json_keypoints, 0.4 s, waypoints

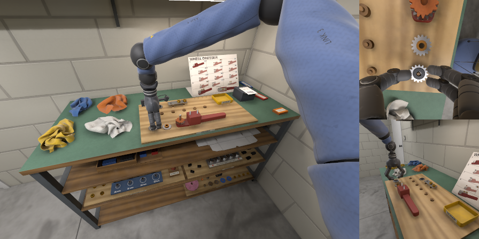R 728 52 48, 1 0 -100, -99 -16 -1, 32, tips 0 -28 159, 15 26 160, -15 27 160. Camera 143 -13 511, 79 -9 -60, -12 -99 0
{"arm": {"points": [726.9, 52.6, 168.1, 753.4, 56.2, 48.3, 702.3, 47.9, 47.9], "thumb": [0.0, -27.8, 158.7], "index": [15.2, 26.3, 160.4], "middle": [-15.2, 26.6, 160.3]}}

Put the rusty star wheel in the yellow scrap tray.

{"arm": {"points": [741.1, -31.5, 224.7, 776.3, -26.5, 104.9, 707.7, -37.6, 104.5], "thumb": [0.0, -36.8, 159.7], "index": [15.2, 35.3, 161.4], "middle": [-15.2, 35.6, 161.3]}}
